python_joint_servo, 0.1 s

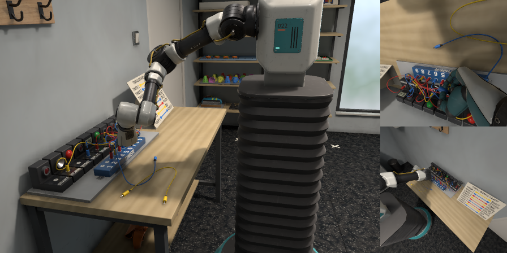R joints -33 64 99 41 -100 -39, 86 -621 867, -69 -69 -19, -1 27 -96, 1, tips 18 35 105, 18 57 107, 7 45 63, -10 43 56, -22 42 51. Torso joints 396. Base. Camera 1144 -62 1307, -91 -24 -34, -24 97 -3
arm.servo_j([-0.571, 1.111, 1.724, 0.715, -1.752, -0.683])
arm.gripper.move(0.001)
arm.move_thumb(0.018, 0.035, 0.105)
arm.move_index(0.018, 0.057, 0.107)
arm.move_middle(0.007, 0.045, 0.063)
arm.move_ring(-0.010, 0.043, 0.056)
arm.move_little(-0.022, 0.042, 0.051)
torso.move(0.396)
base.move(0.000, 0.000, 0.000)

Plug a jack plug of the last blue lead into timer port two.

arm.servo_j([-0.555, 1.089, 1.720, 0.617, -1.762, -0.570])
arm.move_thumb(0.018, 0.043, 0.102)
arm.move_index(0.020, 0.048, 0.103)
